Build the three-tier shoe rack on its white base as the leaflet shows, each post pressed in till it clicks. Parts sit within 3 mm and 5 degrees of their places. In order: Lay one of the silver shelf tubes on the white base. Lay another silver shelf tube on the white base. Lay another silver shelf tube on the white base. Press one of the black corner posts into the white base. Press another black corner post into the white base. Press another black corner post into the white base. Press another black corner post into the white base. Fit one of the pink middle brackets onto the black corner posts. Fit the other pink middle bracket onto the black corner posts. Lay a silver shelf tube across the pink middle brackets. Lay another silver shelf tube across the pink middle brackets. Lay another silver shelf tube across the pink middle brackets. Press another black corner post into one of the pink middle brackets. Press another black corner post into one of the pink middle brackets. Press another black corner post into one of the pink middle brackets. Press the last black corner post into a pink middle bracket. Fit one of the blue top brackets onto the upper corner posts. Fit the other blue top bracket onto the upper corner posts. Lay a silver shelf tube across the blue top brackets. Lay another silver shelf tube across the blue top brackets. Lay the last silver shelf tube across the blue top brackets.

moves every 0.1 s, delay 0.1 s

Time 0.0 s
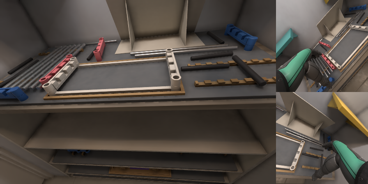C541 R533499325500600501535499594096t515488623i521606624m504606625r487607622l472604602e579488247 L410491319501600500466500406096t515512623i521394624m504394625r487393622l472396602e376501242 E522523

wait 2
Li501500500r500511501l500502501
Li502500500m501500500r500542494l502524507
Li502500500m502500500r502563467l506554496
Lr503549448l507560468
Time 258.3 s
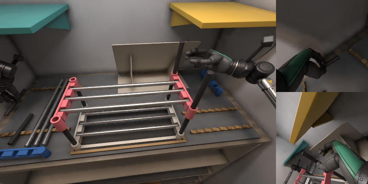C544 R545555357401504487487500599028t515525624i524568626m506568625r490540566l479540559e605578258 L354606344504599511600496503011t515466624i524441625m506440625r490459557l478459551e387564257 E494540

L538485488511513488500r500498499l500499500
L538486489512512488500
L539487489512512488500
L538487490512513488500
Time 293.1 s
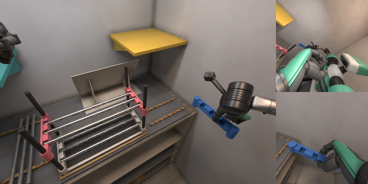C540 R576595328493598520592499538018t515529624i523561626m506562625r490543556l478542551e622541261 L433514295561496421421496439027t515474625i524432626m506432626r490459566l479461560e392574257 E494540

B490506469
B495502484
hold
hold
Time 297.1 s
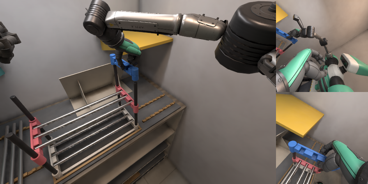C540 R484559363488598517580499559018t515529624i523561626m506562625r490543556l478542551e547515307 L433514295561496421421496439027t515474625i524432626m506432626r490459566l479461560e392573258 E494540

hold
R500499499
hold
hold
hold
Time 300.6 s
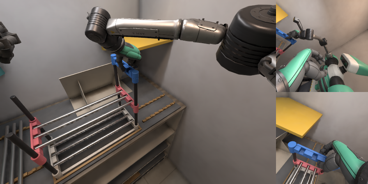C540 R485561364487596524583497556018t514529624i523561626m506562625r490543556l478542551e548517308 L433514295561496421421496439027t515474625i524432626m506432626r490459566l479461560e392573258 E494540

R501504500
R500504500
R500503500
R500502499
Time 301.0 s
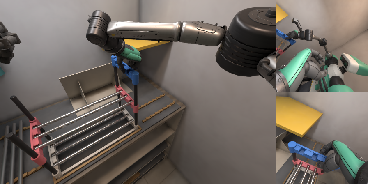C540 R485563364487596524583497556018t514529624i523561626m506562625r490543556l478542551e548517308 L433514295562496421421496439027t515474625i524432626m506432626r490459566l479461560e392573258 E494540

hold
hold
hold
Rt503517495i499487495m500494498
R500500500
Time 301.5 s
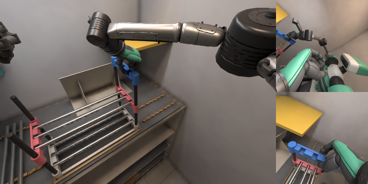C540 R485564364487596524583497556018t514529624i523561626m506562625r490543556l478542551e549518308 L433514295562496421421496439027t515474625i524432626m506432626r490459566l479461560e392573258 E494540

R500503500
R499506500499500500500
R499508500
R500508500
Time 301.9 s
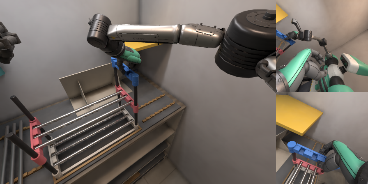C540 R485565364487596523583498556018t515529624i525561626m506562625r490543556l478542551e548518308 L433514295561496421421496439027t515474625i524432626m506432626r490459566l479461560e392573258 E494540

R500506500
R500504500
R500502500
hold
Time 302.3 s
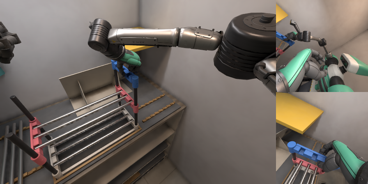C540 R485568364487596523583498556018t515529624i525561626m506562625r490543556l478542551e548519308 L433514295561496421421496439027t515474625i524432626m506432626r490459566l479461560e392573258 E494540

hold
E502501
E519505
E548513
E581522
Rt504518495i497488496 E603528
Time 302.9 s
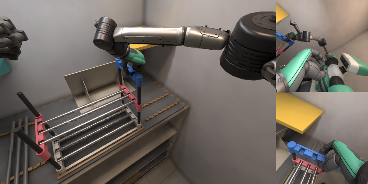C541 R489568365488597523584498553018t515529624i525561626m506562625r490543556l478542551e551519307 L435513297559496419419496441027t515474625i524432626m506432626r490459566l479461560e393573261 E496541

E605529
E584523
E552514
hold
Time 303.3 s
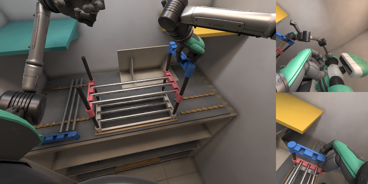C547 R547565357499597526599498513018t515529624i524561626m506562625r490543556l478542551e579517279 L470511319520496402402496481027t515474625i524432626m506432626r490459566l479461560e417571304 E521547

hold
hold
hold
hold
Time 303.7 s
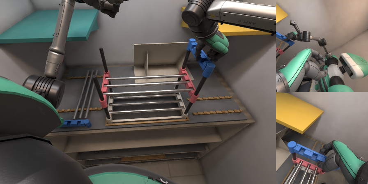C549 R558565353501596526600498504018t515529624i524561626m506562625r490543556l478542551e583516272 L478510321511496401401496489027t515474625i524432626m506432626r490459566l479461560e424570311 E526549

hold
Rt502511498i498492498m500496499 L504512492503503497500t500503500i500497500m500496500
Rt500502500i500499500m500499500 L508526483507506494500
Rt500499500i500501500m500501500 L510538477513507494500
R500499499t500499500i500501500m500502500 L508542476517505495500
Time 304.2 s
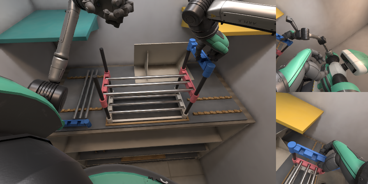C549 R558564353501596526600498504020t515527625i524562626m506563626r490543556l478542551e583516272 L480517317506502400400502494033t515477625i524429626m506429626r490459566l479461560e425574309 E526549

R500490498t500498500i500502500m500502500 L505543477520502497500e489512484
R499479496t500498500i500502500m500503500 L502542478521500498500e471501484
R499468494t500494499i500509499m500507499r500498502l500499502 L499541479521499499500e462495483
R499465493t500496500m500506500r500499504l501498503e499480495 L498542479521500499500e461493481
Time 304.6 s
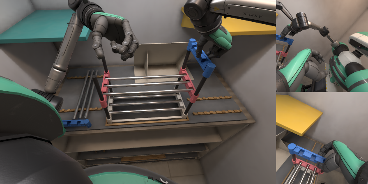C549 R558559352501597526600498504025t515525625i524565626m506566625r490543556l478542551e583514271 L482536308504529404400506498034t515477625i524429626m506428626r490459566l479461560e421578302 E526549

R500470494t500498500i500505499r500497504l501497504e497478495 L496542479521502498500e463492480
R500480497r500499505l500499505e496483496 L494543479520503498500e465491477
R500490499r500500504l500500504 L491543479520505498500e467490476
R500496500r500500504 L489543480519507497500e472493474
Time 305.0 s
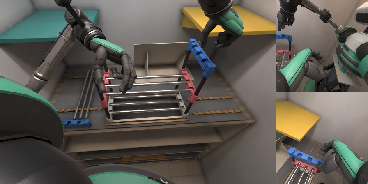C549 R558549350501596526600498504034t515522625i524571625m506571625r490540562l478539557e583507269 L481554299503555416400508502034t515477625i524429626m506428626r490459566l479461560e406575294 E526549

Rr500500502l501500502 L487543480519509497500e474491474
Rr500500502 L486544480518510497500e479497471
L484543480518511497500e480496470
Rr500500501 L482543481517511496500e482496468
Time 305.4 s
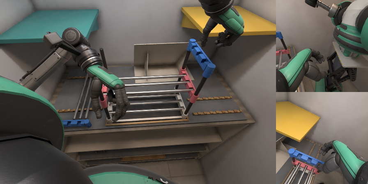C549 R558549350501596526600498504034t515522625i524571625m506571625r490541565l479539559e583506269 L475573292496575434402509517034t515477625i524429626m506428626r490459566l479461560e396573283 E526549

L480542483516512496500e484497467
L478541486515513496500e484493468
L474539491514515496500e486490470
L470538496513516496500e485484475
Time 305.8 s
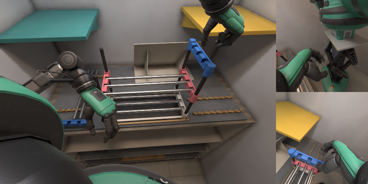C549 R558548350501596526600498504034t515522625i524571625m506571625r490540566l479539559e583506269 L468589286491587451406508532034t515477625i524429626m506428626r490459566l479461560e389571269 E526549

L467536502511517495500e488486479
L464534508509518495500e491489484
L461530514507519495500e491484494
L458527519506520495500e491481503
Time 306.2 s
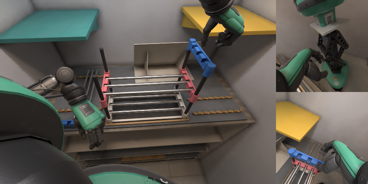C549 R558548350501596526600498504034t515522625i524571625m506571625r490540566l479539559e583506269 L452606287487594470418507557034t515477625i524429626m506428626r490459566l479461560e385566260 E526549

L456524525504520495500
L456521529503520495500
L455517532501520495500e495479525
L455515534501521495500e495474530
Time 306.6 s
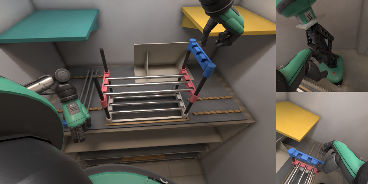C549 R558548350501596526600498504034t515522625i524571625m506571625r490540566l479539559e583506269 L434616297487597479437509577034t515477625i524429626m506428626r490459566l479461560e382560262 E526549

L455514535501521496500e499478531
L456515534502520495500e502484526
L457515532502520495500e502478527
L460516530503520494500e503474529
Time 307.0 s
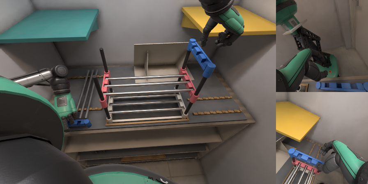C549 R558549350501596526600498504034t515522625i524571625m506571625r490540566l479539559e583506269 L416622311489598483462511592034t515477625i524429626m506428626r490459566l479461560e381552273 E526549

L466516526505519494500e503481521
L473516520507517493500e501492507
L484517511508513492500
L493516503508510493500
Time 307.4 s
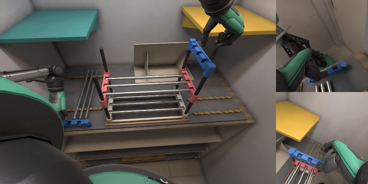C549 R558548350501596526600498504034t515522625i524571625m506571625r490540566l479539559e583506269 L403628320494599491484508598034t515477625i524429626m506428626r490459566l479461560e382544281 E526549

L499511499506505496500
hold
hold
hold
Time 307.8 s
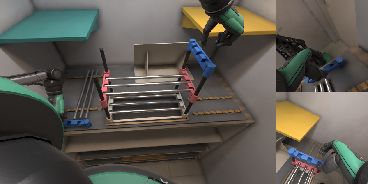C549 R558548350501596526600498504034t515522625i524571625m506571625r490540566l479539559e583506269 L402633321500600500494500600034t515477625i524429626m506428626r490459566l479461560e381547278 E526549

hold
hold
L500506500
L500513501
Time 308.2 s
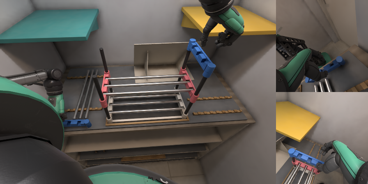C549 R558548350501596526600498504034t515522625i524571625m506571625r490540566l479539559e583506269 L402633321500600500493500600034t515477625i524429626m506428626r490459566l479461560e381547278 E526549

L500517502500501500500
L500518501
L500516500e504503508
L499514500e503506503
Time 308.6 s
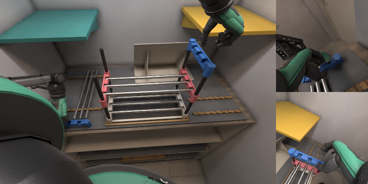C549 R558548350501596526600498504034t515522625i524571625m506571625r490540566l479539559e583506269 L402640321500600499494501600034t515477625i524429626m506428626r490459566l479461560e382546282 E526549

L500508500e502505502
Le501503501
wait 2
Lt500496500i500503500m500504500
Lt500494500i500506500m500506500
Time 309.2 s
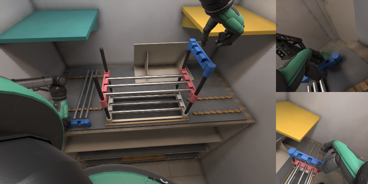C549 R558548350501596526600498504034t515522625i524571625m506571625r490540566l479539559e583506269 L402643321500600499494501600034t515477625i524429626m506428626r490459566l479461560e383547283 E526549

Lt500494500m500506500
Lt500495500i500506500m500506500
Lt500495500i500506500m500506500
Lt500500499i500501499m500502499
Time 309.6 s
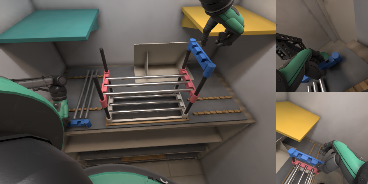C549 R558548350501596526600498504034t515522625i524571625m506571625r490540566l479539559e583506269 L402643321500600499494501600021t515471625i524435626m506435626r490459566l479461560e383547283 E526549

Lt500493498i499503499m500503498r500500499l500499499
Lt501485496i499505498m500506497r500500497l500500497
Lt501481495i499508498m499508497
Lr500500497l501500497
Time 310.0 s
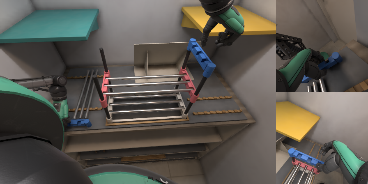C549 R558548350501596526600498504034t515522625i524571625m506571625r490540566l479539559e583506269 L402643321500600499494501600020t515471624i524436625m506437625r490459565l479461559e383547283 E526549

Li498509497m499509496r500500497
Ll501499498
Lr500500497l500500498
hold
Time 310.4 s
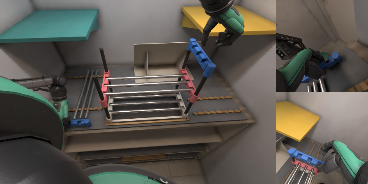C549 R558548350501596526600498504034t515522625i524571625m506571625r490540566l479539559e583506269 L402643321500600499494501600018t515470624i524437625m506437625r490460561l479461556e383547283 E526549

L499493500500497500500m500509497r500500497l500500498
L500483500500493500500e496483500
L503474501500489500500e494491491
L505472500500484500500t502483494r499499499l500499499
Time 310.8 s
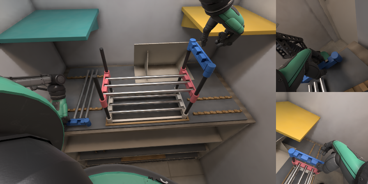C549 R558548350501596526600498504034t515522625i524571625m506571625r490540566l479539559e583506269 L402640321500600500490500599018t515470624i523437625m506437626r491460558l479460553e383544284 E526549

L507468500501481500500
L512464501502480500500
L518458502503481500500r500499499l500499499
L522455503504481500500
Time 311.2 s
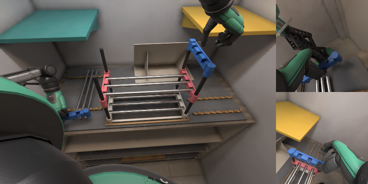C549 R558549350501596526600498504034t515522625i524571625m506571625r490540566l479539559e583506269 L404629322500600500470500595018t515470624i523437625m506437626r490459557l479460552e380548273 E526549

L525452503504480501500
L528451504504480501500r500499499e499505488
L529451504504481500500
L529452505504481500500
